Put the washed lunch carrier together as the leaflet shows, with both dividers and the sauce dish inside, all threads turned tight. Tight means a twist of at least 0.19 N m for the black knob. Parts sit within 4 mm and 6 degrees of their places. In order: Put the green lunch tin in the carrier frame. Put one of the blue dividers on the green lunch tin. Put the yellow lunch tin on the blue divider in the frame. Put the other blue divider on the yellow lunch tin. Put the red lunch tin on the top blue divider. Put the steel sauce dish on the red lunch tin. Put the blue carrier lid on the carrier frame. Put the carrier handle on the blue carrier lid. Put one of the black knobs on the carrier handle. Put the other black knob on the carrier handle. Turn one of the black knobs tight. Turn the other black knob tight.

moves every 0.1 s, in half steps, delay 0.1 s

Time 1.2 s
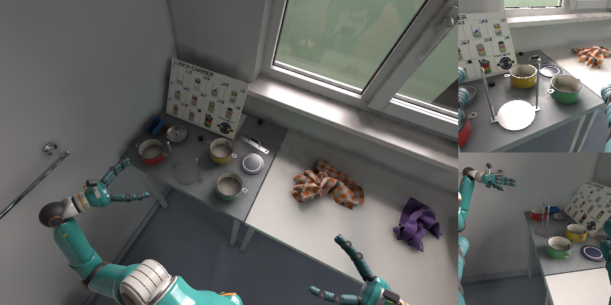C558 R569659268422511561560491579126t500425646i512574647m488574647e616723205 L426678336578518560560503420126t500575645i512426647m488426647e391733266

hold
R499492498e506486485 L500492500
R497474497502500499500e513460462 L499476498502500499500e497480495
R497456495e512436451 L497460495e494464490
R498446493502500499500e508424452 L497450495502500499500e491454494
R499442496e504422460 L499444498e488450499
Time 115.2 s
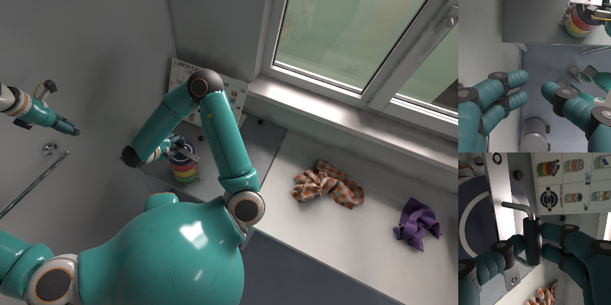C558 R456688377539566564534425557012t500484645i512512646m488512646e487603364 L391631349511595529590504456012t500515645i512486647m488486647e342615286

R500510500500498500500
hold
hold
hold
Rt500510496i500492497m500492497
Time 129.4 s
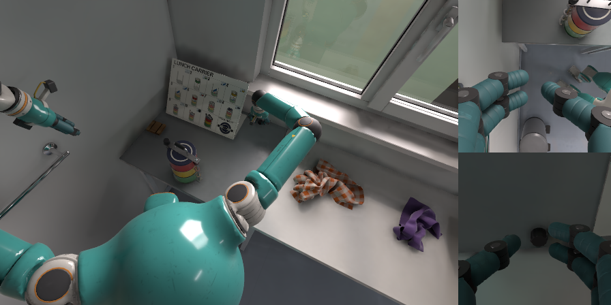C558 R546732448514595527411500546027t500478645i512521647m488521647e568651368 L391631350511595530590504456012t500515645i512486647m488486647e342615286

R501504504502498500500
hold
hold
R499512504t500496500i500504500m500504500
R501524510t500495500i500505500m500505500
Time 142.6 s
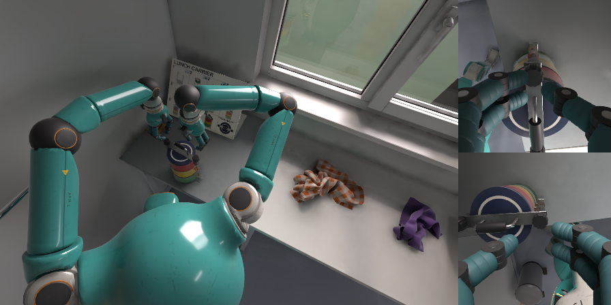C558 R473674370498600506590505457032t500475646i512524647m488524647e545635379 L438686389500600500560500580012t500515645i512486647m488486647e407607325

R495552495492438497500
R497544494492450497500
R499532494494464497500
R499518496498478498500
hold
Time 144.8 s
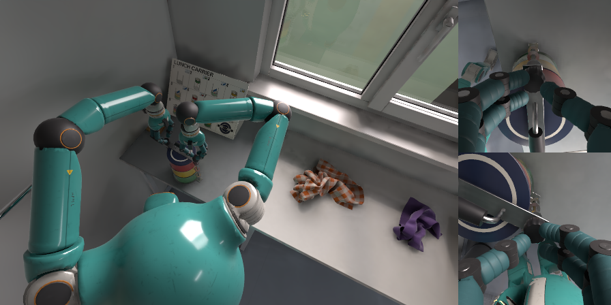C558 R472692368500600500600500497009t500486646i512513646m488512647e545646381 L439692389500600500560500580010t500514645i512487647m488487646e409608326

R500516502500526500500 L502518498500524498500e487514510
R500514502498570500500 L502518498500570500500m500499501e469526518
R499512504498602500500 L504516501500602500500e464528515
R499512504498612500500i500502503 L502514502500612500500m500496503e470524512
R501512504500614500500i500503504 L502514500500614500500m500495504e474522511
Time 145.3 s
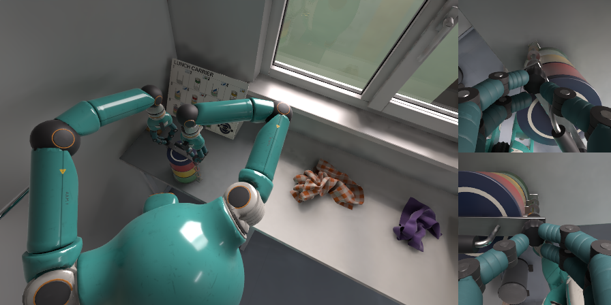C558 R472692368500600500583500445010t500486646i512512644m488513647e546645381 L439692388500600500593500537009t500514645i512486647m488490644e404611328

R503512504500614500500 L502514500500616500500t500501501m500494504e474524511
R503512504500614500500i500504504 L502514500500614498500m500493505e477524509
R503514504500616500500i500506504 L502514500500614498500m500492505e477524509
R504514502500616500500t500499500 L502514498500616500500m500491505e479524509
R504514502500614500500i500508505 L504514499500616500500m500490505e479526509
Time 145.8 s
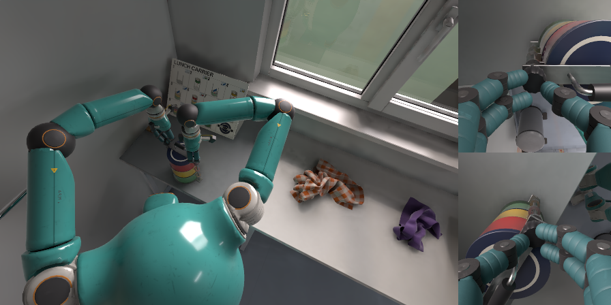C558 R473692368500600500481500402008t500486645i512509645m488513647e547640380 L438692388499600500570501429010t500515646i512485647m488491645e396618330

R506514503500614500500i500509505 L504514499500616498500i500503499m500489505e481524508
R506514501500614500500i500511505 L502514500500614498500m500489505e481524508
R504514501500614500500i500513506 L502514500498616500500i500504499m500488505e483526508
R504514501500614500500i500514506 L502514498498616500500i500504499e485528508
R504512501500614500500i500516506 L502514498498614500500i500505499m500487506e485526506
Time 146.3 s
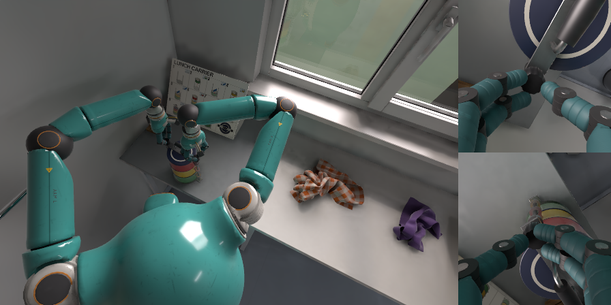C558 R473692368499600500405500468008t500485645i512508644m488514647e547637379 L438692388499600501472501404011t500515646i512485647m488489645e392623332

R504514501500616498500i500517506 L502514500498616500500e487526506
R502514498500614498500i500518506 L500516500498614500500m500487506e487528508
R502514500500614498500m500497499 L498516502498614500500m500487505e489526507
R502514500498614498500i500519507 L498516502498614502500i500501499e493526507
R502514500498614498500i500519507m500496499 L498516502500614502500m500486505e493526507
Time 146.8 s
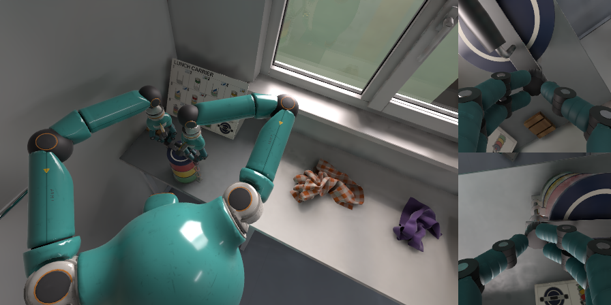C558 R473692367499600500427499568011t500485645i512510645m488516647e547634378 L438692388500600502402500479009t500515646i512488647m488489646e389628333

R502514500498614498500i500520507m500495499 L500516502500614502500m500485505e495526505
R502514500500616498500i500521507 L499516504498616502500i500501500e499524506
R502516502498614498500m500494498 L501516504498614502500i500501500m500484505e499522506
R502516502498614498500i500521506m500493497 L502516502500614502500i500501500m500483505e499524508
R504516502498614498500i500522506m500492497 L504514502500614502500e499522506
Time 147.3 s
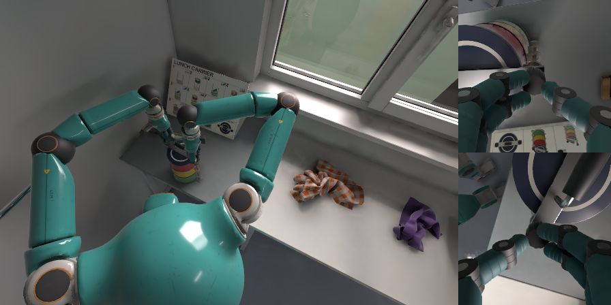C558 R472692367499600501524499597011t500485645i512511646m488516648e547631377 L438693389501600501434500575010t500515646i512487647m488489646e388632334

R504516501496614498500 L504514501500616502500m500482505e501520504
R504516501496590498500i500523506m500492497 L504514501500590502500m500482505e501516504
R502516500496546498500 L502514500500544502500m500481506
Li500502499m500481506
Ri500522506m500492497 Lm500480506
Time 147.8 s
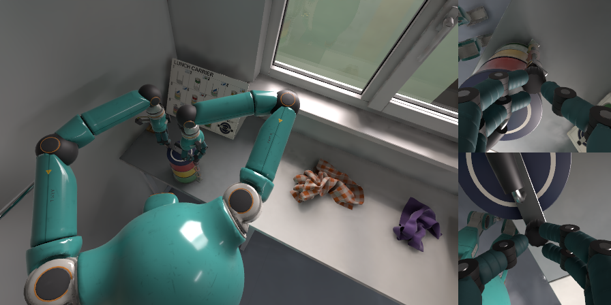C558 R472692367499600501576500565011t500485645i512513646m488515647e547629377 L439693389501600500490500599011t500515646i512486647m488489646e388635335

Ri500522506
R504512501 L500510498m500479506
R504504501i500523507 L498502498i500503499
R502498502498476500500m500492497 L498498498500474502500i500503498
R502500502498430500500i500520505m500498499 L498492502500428500500i500501499m500504498
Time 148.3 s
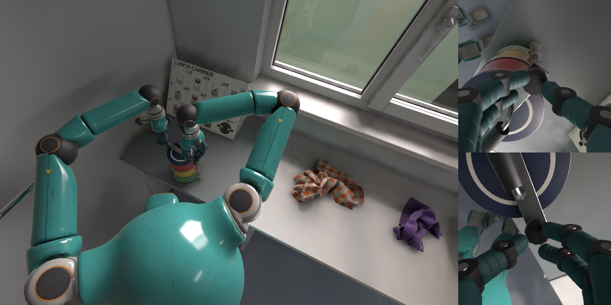C558 R472692367500600500571500570016t500485645i512529652m488508644e547630377 L438692388500600500482500598019t500515646i512488646m488470652e388634334

R502498500498398500500i500490497m500504502 L498494502498400500500i500499500m500514495e503482494
R502498498500388500500i500482495m500506502 L498500500498388500500m500516495
R502500498500388500500i500482495m500505502e502506500 L498504498498388500500
R502502500500388500500 L498504498498388500500i500499501
R502504502498386500500i500495498 L498502498498386500500e505484495
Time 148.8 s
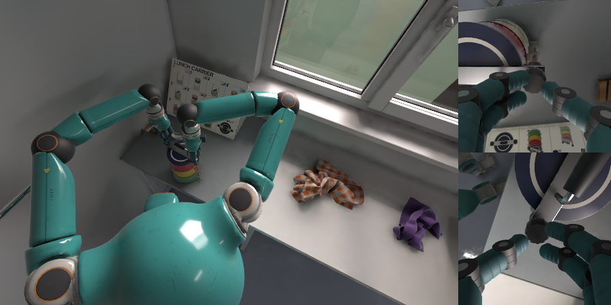C558 R473691367500600501478499598012t500485645i512516648m488513646e547632377 L438691388500600501407499537012t500515646i512487646m488486647e388630333

R502504502498386500500 L498506498498386500500
R502502502500388500500 L498504500498386500500e506482497
R502504500500386500500 L500504498498386500500
R502504502498388500500 L502502498498388500500
R500502502500386500500e500508502 L502502498498388500500e509482495
